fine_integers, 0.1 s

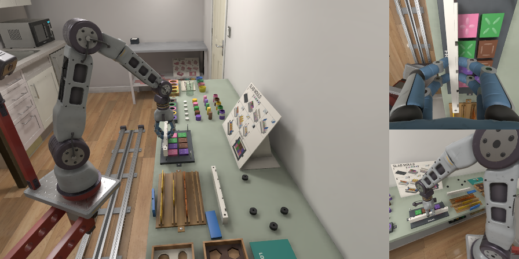R 684 -223 77, 1 -1 -100, 43 -90 1, 12, tips 18 -14 145, 18 13 146, -18 14 145, -18 -14 145. Base. Camera -228 -739 708, 80 32 -50, 36 -93 -1
68430,-22328,7650,30567,6888,83,1160,1825,-1444,14521,1842,1317,14564,-1842,1367,14501,-1842,-1389,14512,0,0,0

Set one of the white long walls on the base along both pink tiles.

68431,-22328,6850,30566,6886,95,9,1827,669,13448,1842,-1769,12783,-1842,-1603,12828,-1842,1636,12766,8,11,0
